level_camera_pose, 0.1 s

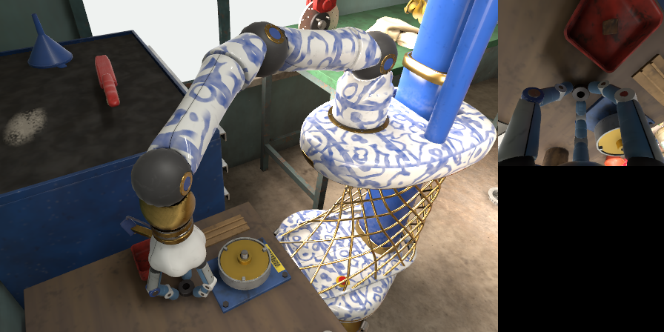R -111 548 338, 0 100 1, 81 -1 59, 29, tips 0 -23 146, 19 11 147, -19 11 147. Camera 1366, 0 64 77, 100 0 0
R472637334500600501581499559029t500500500i500500500m500500500

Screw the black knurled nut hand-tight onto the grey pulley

R472637334500600501581499559010t500505501i495497500m505497500
